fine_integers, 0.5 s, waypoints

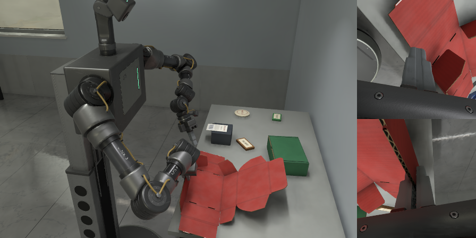R 363 -30 87, 7 50 -87, -100 -1 -8, 3. L 354 234 103, 43 -28 -86, 60 -62 51, 0. Base. Camera 566 -1096 935, -19 87 -46, 98 21 -2
36310,-2985,8744,-19325,18683,4282,271,35429,23379,10251,24534,10317,4157,0,0,0,0

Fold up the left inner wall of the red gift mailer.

36530,-2918,10635,-19122,18386,3775,8,32821,25522,9314,24354,7116,7224,32,14,0,0
